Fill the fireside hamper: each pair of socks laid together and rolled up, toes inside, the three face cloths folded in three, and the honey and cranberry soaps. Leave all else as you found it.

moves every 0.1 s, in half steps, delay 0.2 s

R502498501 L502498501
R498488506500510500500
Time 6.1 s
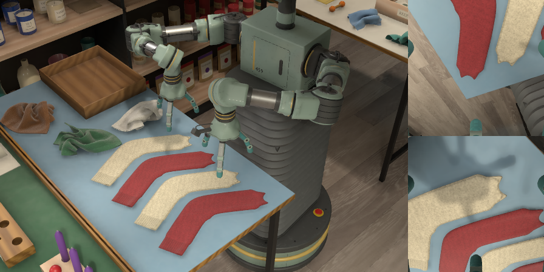C541 R468802630500600500574500433142t500418647i571541647m429541647e435756690 L512778548500600500426500567142t500582647i571459647m429459647e582729547

R490472511500524500500
R481456517500536500500
R479450518500542500500
R481450519500542500500
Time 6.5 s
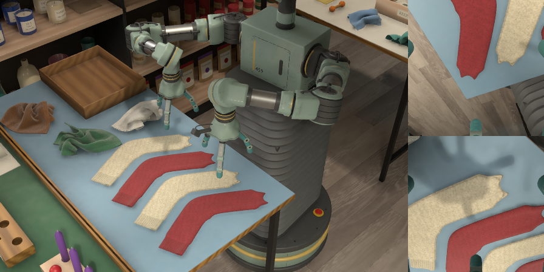C541 R467799631500600500568500427142t500418647i571541647m429541647e435756691 L512778548500600500426500567142t500582647i571459647m429459647e582729547

R481450519500542500500
R481452519500542500500
R479450518500542500500
R481452519500542500500
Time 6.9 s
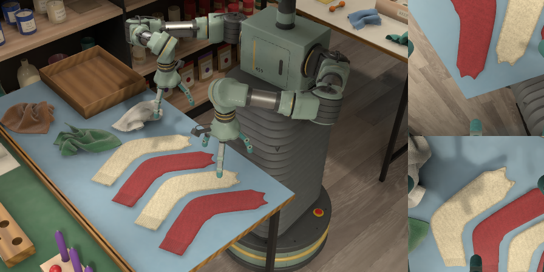C541 R463791634500600500546500411142t500418647i571541647m429541647e434751695 L512778548500600500426500567142t500582647i571459647m429459647e582729547

R481450519499542502500
R481452519499542502500
R479450518502542501500
R479452518502542501500
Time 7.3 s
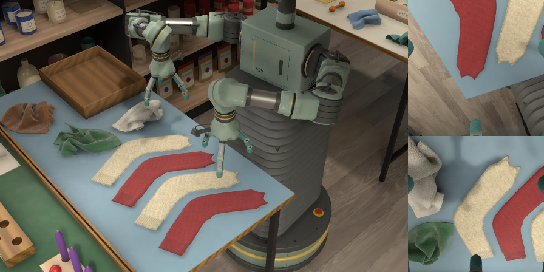C541 R459782637500600499521499402142t500418647i571541647m429541647e434747698 L512778548500600500426500567142t500582647i571459647m429459647e582729547

R481450519500542500500
R481452519500542500500
R481450519500542500500
R481452519500542500500
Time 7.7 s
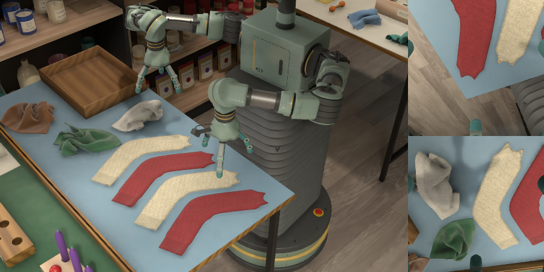C541 R455774641500600500495500400142t500418647i571541647m429541647e435742702 L512778548500600500426500567142t500582647i571459647m429459647e582729547

R481450517500542500500
R481452517500542500500
R481450517500542500500
R481452519499542502500
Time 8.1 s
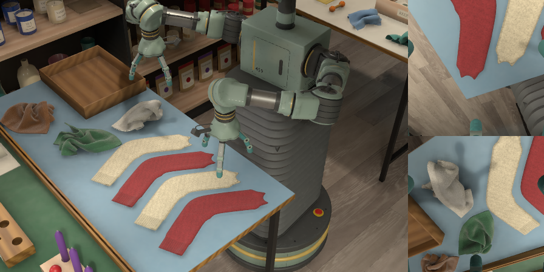C541 R451765644500600500468500405142t500418647i571541647m429541647e435737705 L512778548500600500426500567142t500582647i571459647m429459647e582729547

R481450519499542502500
R481452519502542501500
R481450519500542500500
R481452519500542500500
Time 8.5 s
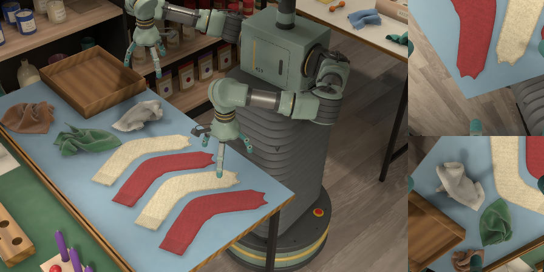C541 R447757647500600499444499417142t500418647i571541647m429541647e437731708 L512778548500600500426500567142t500582647i571459647m429459647e582729547

R481450519499542502500
R487460514500534500500
hold
hold
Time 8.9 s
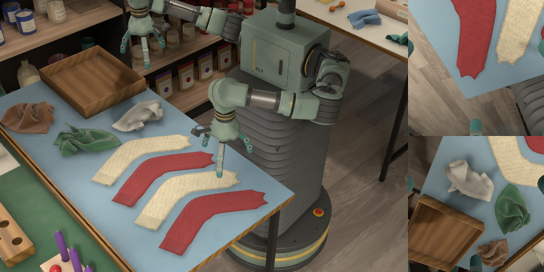C541 R443748650500600500424500435142t500418647i571541647m429541647e439725711 L512778548500600500426500567142t500582647i571459647m429459647e582729547

R502498501
hold
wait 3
R506494502
hold
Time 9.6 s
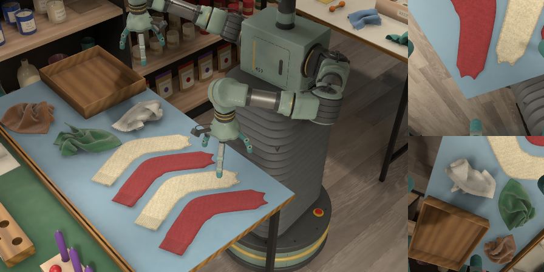C541 R442747651500600500421500438142t500418647i571541647m429541647e440723712 L512778548500600500426500567142t500582647i571459647m429459647e582729547

hold
hold
R504506512502486501500
R504514525502470501500
R505522535500460500500
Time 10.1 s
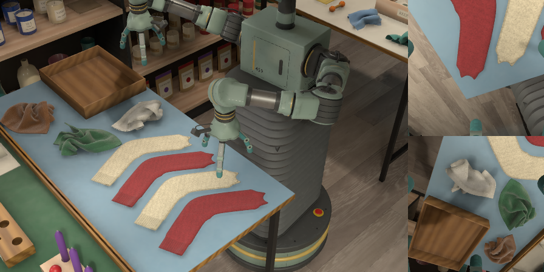C541 R443746651500600500421500438142t500418647i571541647m429541647e440723712 L512778548500600500426500567142t500582647i571459647m429459647e582729547

R504522537500458500500
R504522537500458500500
R502522537500458500500
R505522535500458500500e505510540
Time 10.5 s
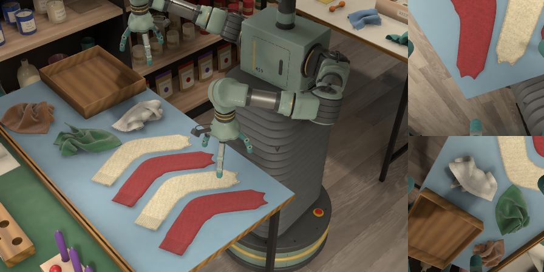C541 R443750656500600500436500423142t500418647i571541647m429541647e440725717 L512778548500600500426500567142t500582647i571459647m429459647e582729547

R505522535500458500500e508504543 L504498501
R505522535500458500500
R504520537500458500500
R504522537500458500500
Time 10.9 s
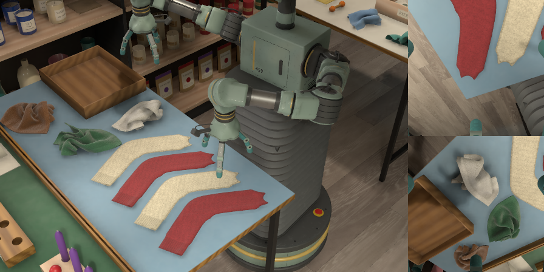C541 R443755663500600500458500409142t500418647i571541647m429541647e441727725 L512778548500600500426500567142t500582647i571459647m429459647e582729547

R502522537500458500500
R503522535500458500500
R505520535500458500500
R505520535500460500500
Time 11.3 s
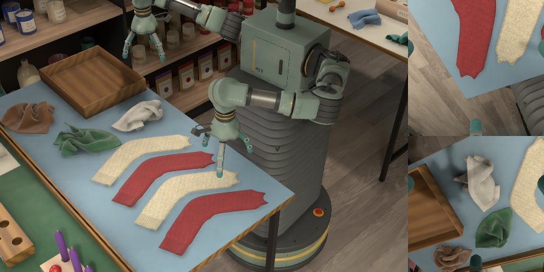C541 R443759669500600500484500401142t500418647i571541647m429541647e442730733 L512778549500600500426500567142t500582647i571459647m429459647e582729547

R505522535500460500500
R505522535500458500500
R505522535500458500500
R505520535500458500500
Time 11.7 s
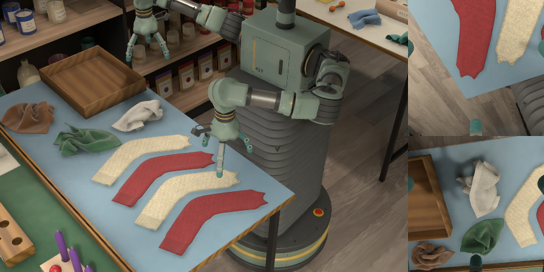C541 R443764676500600500510500401142t500418647i571541647m429541647e444734740 L512778549500600500426500567142t500582647i571459647m429459647e582729547

R505522535502458501500
R504522537502458501500
R504522537500458500500
R502520537500458500500
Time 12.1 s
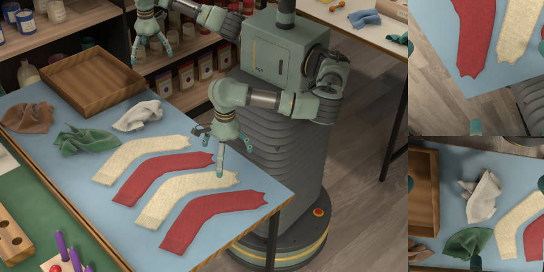C541 R444768682500600500536500407142t500418647i571541647m429541647e446738746 L512778549500600500426500567142t500582647i571459647m429459647e582729547

R503520535500458500500
R503520535500458500500
R505522535500458500500
R505522535500458500500
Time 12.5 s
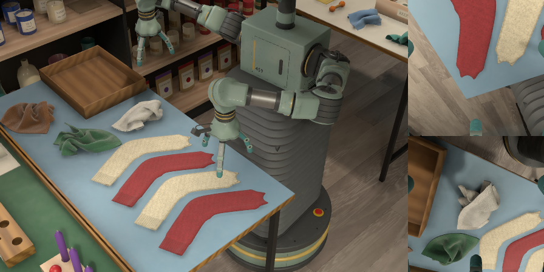C541 R444772689500600500560500420142t500418647i571541647m429541647e449743752 L512778549500600500426500567142t500582647i571459647m429459647e582729547

R505522535500458500500
R504522537500460500500
R504520537502460501500
R504520537502458501500
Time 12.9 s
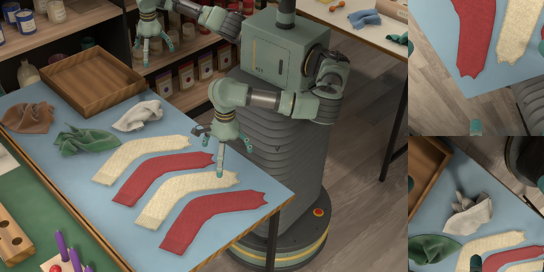C541 R444777695500600500579500438142t500418647i571541647m429541647e452749758 L512778549500600500426500567142t500582647i571459647m429459647e582729547

R505520535500456500500
R505522535500458500500
R502522537499458502500
R502522537499458502500
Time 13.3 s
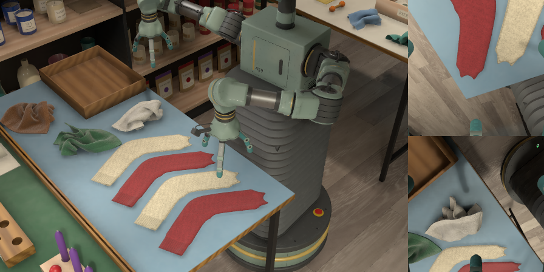C541 R444782702500600500592500461142t500418647i571541647m429541647e455755763 L512778549500600500426500567142t500582647i571459647m429459647e582729547

R504520537500458500500
R504520537500458500500e530510529
R503518535502460501500e531504532
R503512522502472501500e522496522
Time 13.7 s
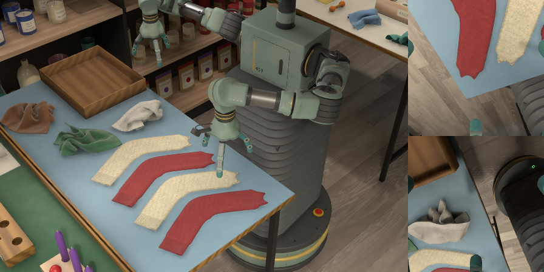C541 R444786708500600500599500486142t500418647i571541647m429541647e460760768 L512778549500600500426500567142t500582647i571459647m429459647e582729547

R503504510e506498506
Re498500499
hold
hold
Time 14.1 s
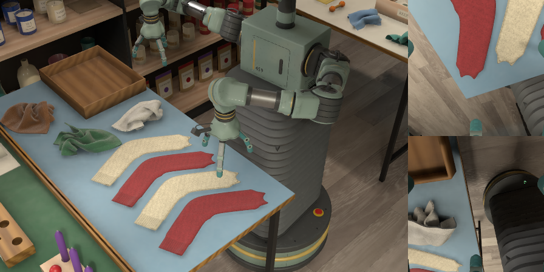C541 R444789713500600501600500505142t500418647i571541647m429541647e465760773 L512778549500600500426500567142t500582647i571459647m429459647e582729547

B500500501
R504496501 B503502510
B508506527
B514510546
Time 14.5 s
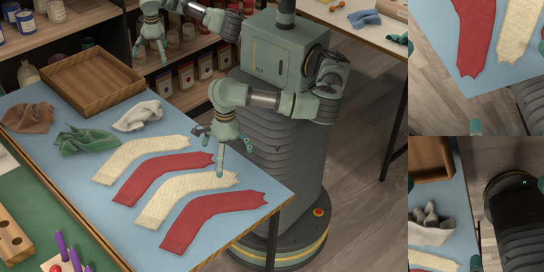C541 R444789713500600501600500505142t500418647i571541647m429541647e465760772 L512778548500600500426500567142t500582647i571459647m429459647e582729547

B517514559
B519515565
B519515563
B517512555
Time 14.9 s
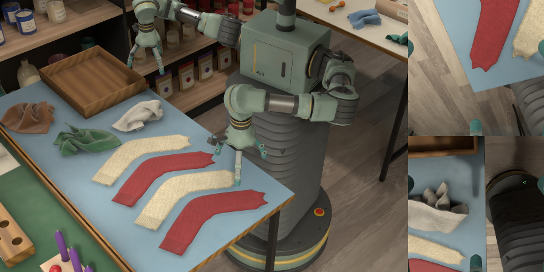C541 R440789693500600501599500516142t500418647i571541647m429541647e454760753 L526778537500600500419500558142t500582647i571459647m429459647e596730543

B512509541
B506505522
hold
hold
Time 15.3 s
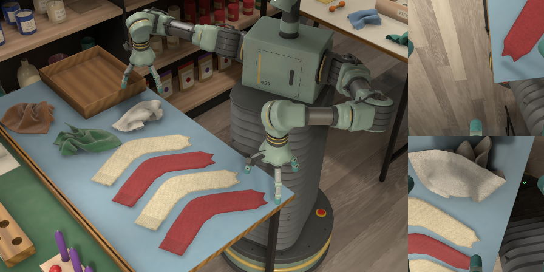C541 R439789662500600501595500532142t500418647i571541647m429541647e443761726 L548779522500600501411500545142t500582647i571459647m429459647e616729539

hold
hold
hold
hold
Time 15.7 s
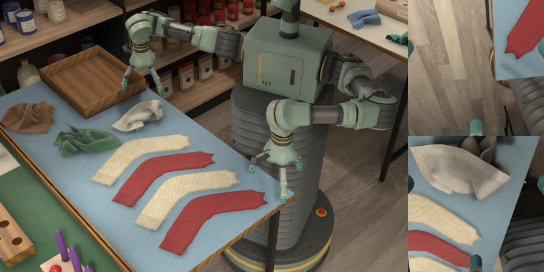C541 R439789662500600501595500533142t500418647i571541647m429541647e442761724 L550778522500600500410500544142t500582647i571459647m429459647e617729539

hold
hold
hold
hold
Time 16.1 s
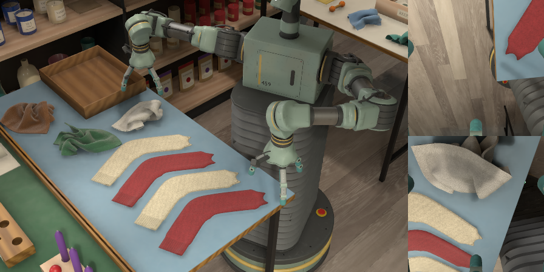C541 R439789661500600501594500533142t500418647i571541647m429541647e442760724 L550778522500600500410500544142t500582647i571459647m429459647e617730539

hold
R503506473500506500500t500506500i495497500m505497500 L481510523500508500500t500494500i495503500m505503500
R502514446500514500500t500512500i490494500m510494500 L461522546500516500500t500488500i489506500m511506500
R501522424500518500500t500511500i490494500m510494500 L442532563500522500500t500489500i490506500m510506500
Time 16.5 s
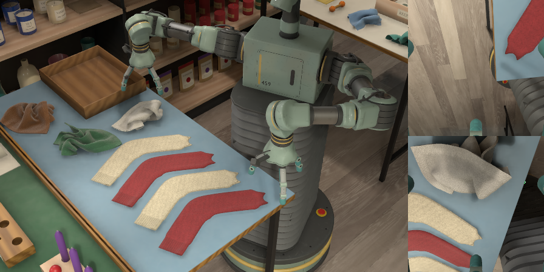C541 R439789661500600501595500533142t500418647i571541647m429541647e442760724 L549778522500600500410500544142t500582647i571459647m429459647e617729539

R500522420500520500500t500509499i491495499m509495499 L440534564500522500500t500491500i491505500m509505500
R500522420499520502500t500506500i491495500m509495500 L442532565500524500500t500494500i490506500m509506500
R501522422497520501500t500505500i490495500m510495500 L444532565499524502500t500495500i490506500m510506500
R501522422497518501500t500506500i490494500m510494500 L444530565501524503500t500495500i491506500m510505500
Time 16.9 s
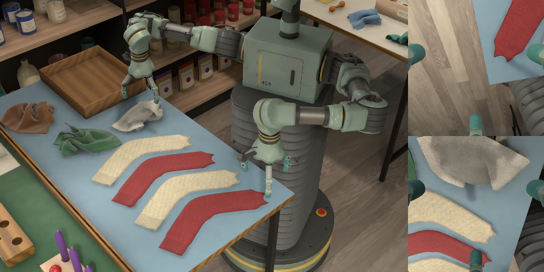C541 R439793649500600501597500524121t500431647i559534647m441534647e437757715 L541783531501600500416500554122t500569647i560466647m440466647e610732539

R503522423498518499500t500507500i490494500m510494500 L444532565501522503500t500493500i490506500m510505500
R501522422500520500500t500508500i490494500m510494500 L442532565500522500500t500492500i490506500m510506500
R501522422500520500500t500508500i490494500m510494500 L442532565500522500500t500492500i490505500m510506500
R500522422497520501500t500508500i490494500m510494500 L442532565500522500500t500492500i490506500m510506500
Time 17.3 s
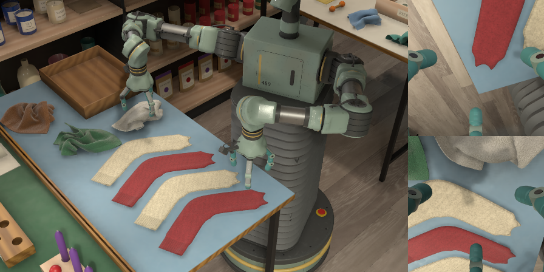C541 R439798635500600501599500512098t500439647i548528647m452528647e432751703 L530789543500600500424500566099t500562647i548473647m452472647e600736539

R501522422497518501500t500508500i490494500m510494500 L444532565499522502500t500492500i490506500m510506500e429530516
R501520422497518501500t500508500i490494500m510494500 L444532565499524502500t500491500i489506500m510506500
R502520420500518500500t500511500i495497500m505497500 L444532565502524501500t500490500i495503500m505503500
R502520420498520499500t500512500i496497500m504498500 L442532563502524501500t500488500i495502500m505503500
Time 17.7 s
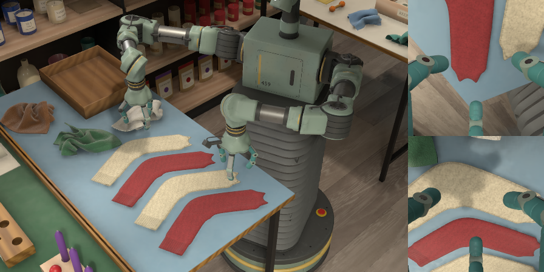C541 R438802620500600501600500499073t500449647i536521647m464521647e429748690 L519796554500600500434500575074t500552647i536479647m464479647e588739542

R501522422498520499500t500512500 L442532565500522500500t500488500
R501522424497520501500t500503499i493496498m507496498 L442532565499522502500t500496499i493504498m507504498
R501522422499518502500t500511497i482490494m518490494 L444530565499522502500t500488496i483510493m517510493
R501522422499518502500t500504499i496498499m504498499 L444532565499522502500t500497500i501500500m499500500
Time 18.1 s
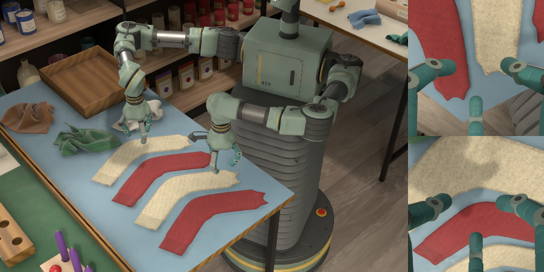C541 R438807606501600501599500487055t500462647i530517647m470517647e428747675 L508802566500600500446500584054t500538647i529483647m471483647e576743546

R502522420499518502500t500511498i493496497m508496497 L444530563499522502500
R500522422497520501500t500498502i510506503m490505503 L442532565500524500500
R500522422497520501500 L442532565500524500500e434532551
R500522422498520499500m491505503 L442532565500524500500
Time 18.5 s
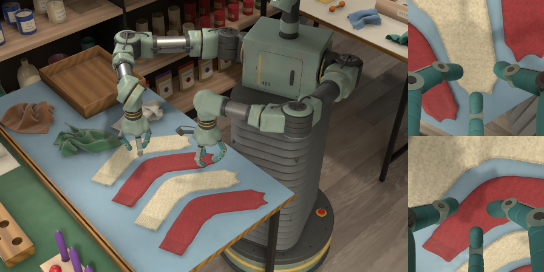C541 R438812591500600501597500476035t500470645i520511644m480512644e429748661 L497808577500600500459500591043t500532646i524486646m475486646e563747553

R501522422500518500500 L442530565501522503500
R504522421500518500500t500499500 L442530563499522502500
R504520427499518502500 L448528560499522502500
R502512450 L466520543
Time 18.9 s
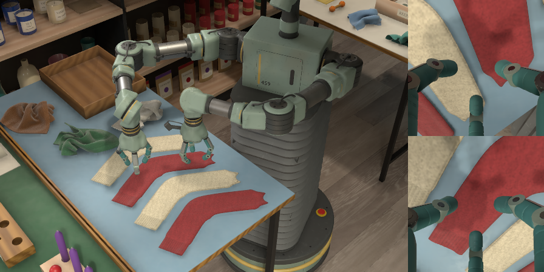C541 R437816577501600500593500464049t500468647i528516646m472516647e432751647 L486815589501600500473500596049t500533647i528484647m472484647e551751563

hold
hold
hold
hold
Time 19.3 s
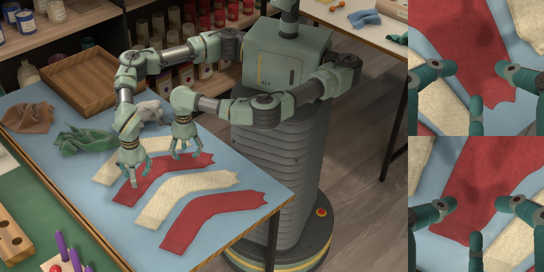C541 R437819566500600501590500457050t500467647i528516647m471516647e436753637 L478819597500600500482500598049t500533647i528484647m471484647e544754572

hold
hold
L504494499
hold
hold
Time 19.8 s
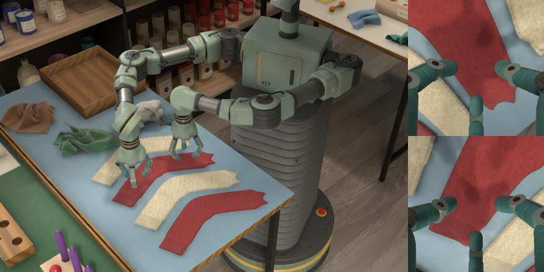C541 R437819566500600500590500457050t500467647i528516647m471516647e436753637 L478819597500600500482500598049t500533647i528484647m471484647e544754571

hold
R504504501500502500500 L503506503
R504512501 L503514503500502500500
R504518501 L503522503
R502520501 L502522501
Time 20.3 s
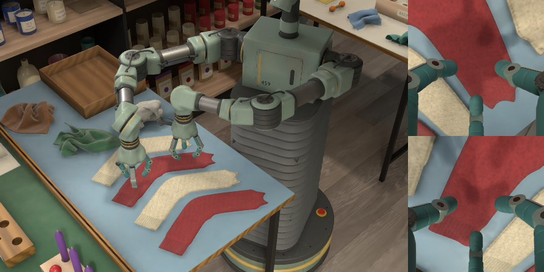C541 R437819566500600500590500457050t500467647i528516647m471516647e436753637 L479819597500600500482500598049t500533647i528484647m471484647e544754571

R502518501 L502522501
R502518501 L502520501
R504510501 L502512501
R504504501
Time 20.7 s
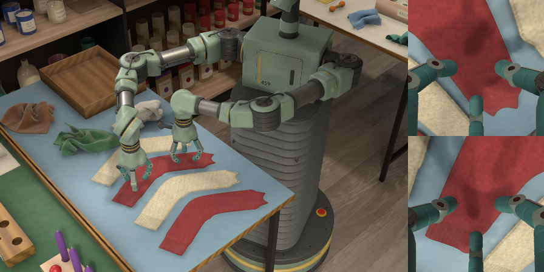C541 R437824566500600500590500456050t500467647i528516647m471516647e436755637 L478823597500600500483500599049t500533647i528484647m471484647e544757571

hold
hold
R502498501 L504500501
R502500501 L504502501
R502504501 L504504501
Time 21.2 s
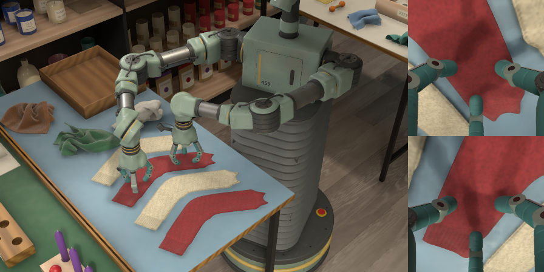C541 R437825566500600500590500456050t500467647i528516647m471516647e436756636 L478825597500600500483500599049t500533647i528484647m471484647e544758572

R504504501 L504504501
R504504501 L504504501
R504504501 L504504501
R504504501 L502502501
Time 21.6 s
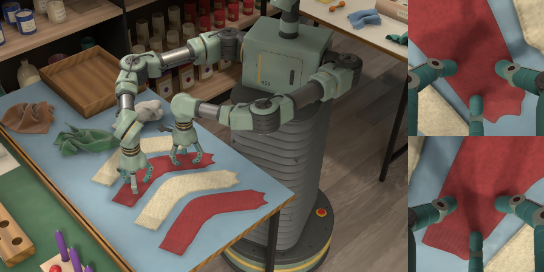C541 R437827566500600500590500456050t500467647i528516647m471516647e436757636 L478826597500600500483500599049t500533647i528484647m471484647e544759572

R502504501 L502502501
R502502501 L502502501
hold
R503500503
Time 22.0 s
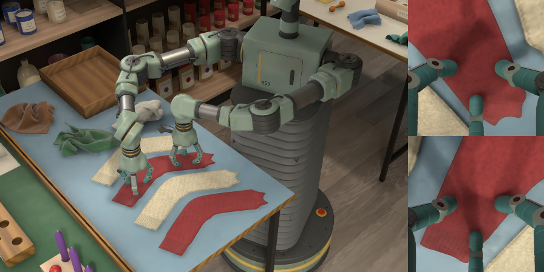C541 R437828566500600500590500456050t500467647i529516647m472516647e436758636 L478827597500600500483500599049t500533647i528484647m471484647e544759572

hold
Lm500499500
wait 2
R502502501 L504500501
R502504501 L504502501
hold
R503504503m499500500 L502502501i500499500
R503504503500500500500
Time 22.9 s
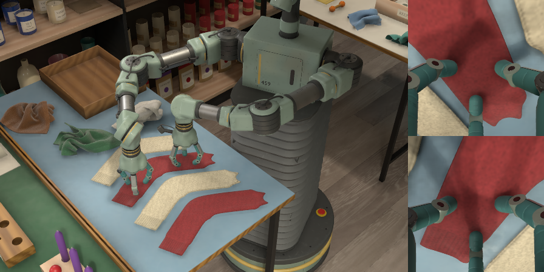C541 R437828566500600500590500456050t500467647i529516646m472516647e436758636 L479828597500600500483500599049t500533647i529484647m472484646e544759572

hold
L502504501
Ri500501501
hold
Rt500504499i496498499m504498499 L504502501t500497499i497502499m503502499
Rt500511497i487493496m513493496 Lt500490497i488507496m512507496
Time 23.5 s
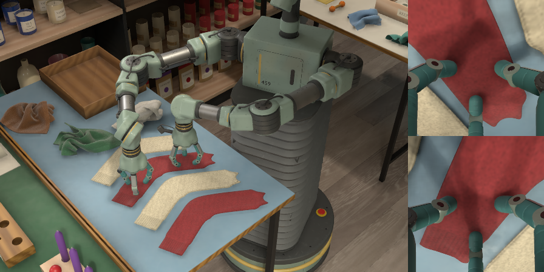C541 R437828566500600500590500456050t500467647i528516646m471516646e436758636 L478828597500600500483500599050t500533647i528483646m471483646e544760572

Rt500517494i479488491m521488491 Lt500483494i480512492m520512492
R502504501t500515495i481489492m519489492 L503502499t500484494i480512491m520511491
Rt500507498i491495497m508495497 Lt500491498i490506497m510506497
R504498501t500500502i501501503m499501503 L504500501t500499502i500500502m500500502
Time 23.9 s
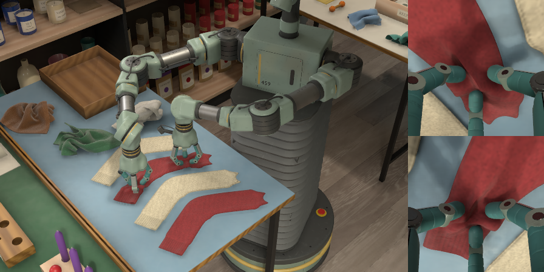C541 R437829566500600500590500456019t500480643i514508641m486508641e436758636 L478828597500600500483500599020t500520643i515491641m485491641e544760572

R504498501t500497503i505503504m496503504 Lt500502504i505497505m495498505
R501502503t500497503i505503504m495503504 L504502501t500503503i505497504m495497504
R501504503i504502503 L502504501i504498503m496498503
Rt500497503i504502503m496502503 Lt500502502
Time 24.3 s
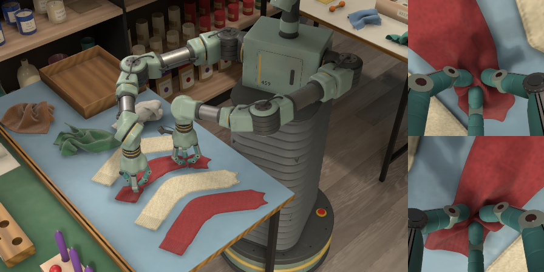C541 R437829566500600500590500456014t500483643i512507642m488507642e436759636 L478829597500600500483500599012t500515643i512493642m488493642e544760572

Lt500503502i503498502m497498502
Ri504502502m497502502
R501506503t500496502i504502502m497502502 L502504501t500505502i504498502m496498502
Rt500493502i507504502m494504502 Lt500508503i507496503m493496503
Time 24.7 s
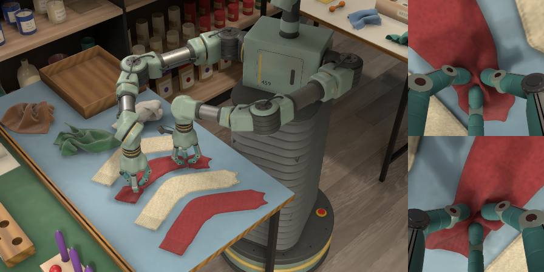C541 R437828566500600500590500456017t500484644i514508644m485508644e436759636 L478828597500600500483500599014t500515644i513492644m487492644e544760572

R501504503t500490502i509505502m491505502 Lt500512503i510495503m491495503
Rt500489502i510506502m491505502 L504504501t500512503i510494503m490494503
Rt500490502i509505502m491505502 L504504501t500511502i510494502m490494502
Rt500491502i508505502m492504502 Lt500510502i509495502m490495502
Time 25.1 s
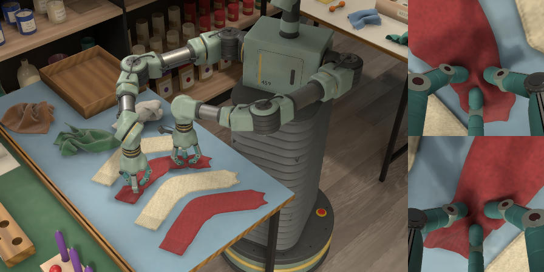C541 R437828566500600500590500456026t500479645i518510645m482511645e436758636 L478828597500600500483500599023t500520645i517490645m483490645e544760572

Rt500492502i508505502m492504502 Lt500509502i509495502m491495502
R501504503t500493502i508504502 L502504501t500508502m492496502
Rt500501500i499499500m501499500 Lt500500501i499501500m500501500
Rt500511497i487492495m513492495 L504504501t500489497i486508495m513508495
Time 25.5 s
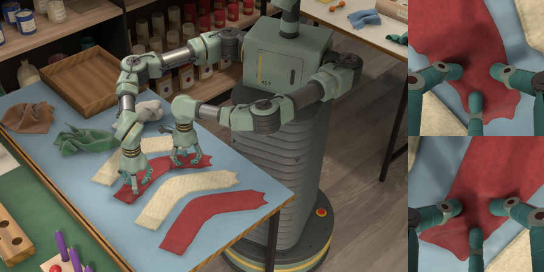C541 R437828566500600500590500456037t500473646i523513645m477513646e436758636 L478828597500600500483500599037t500527646i522487645m478486645e544760572

Rt500520492i475486487m525485487 Lt500479492i475515487m525515487
Rt500522489i473485483m527484483 L504502499t500475488i472517482m529517482
R504500501t500517492i479488487m521488487 L503498499500500500500t500482491i480512486m521512486
R504498501t500509497i488495495m512494494 L504498501t500491496i488506494m512506494
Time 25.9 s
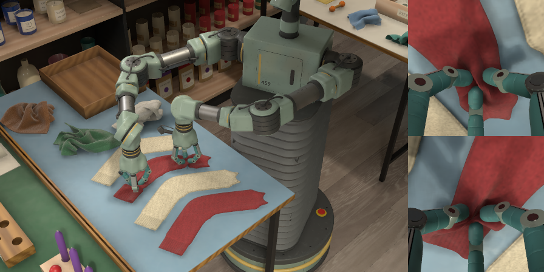C541 R437829566500600500590500456006t500486641i508504639m492504639e436759636 L478829597500600500483500599005t500513641i508496639m492496639e544760572

R504500501t500505499i494498499m507497498 L504500501t500496500i494502499m505502499
Rt500502500i497500500m504499500 L503502503t500499501i498500501m502500501
Rt500501501i499501502m502500501 L502504501t500500501i500499502m500499502
R504504501t500499502i501502503m500501502 Lt500501502i501498503m499499503
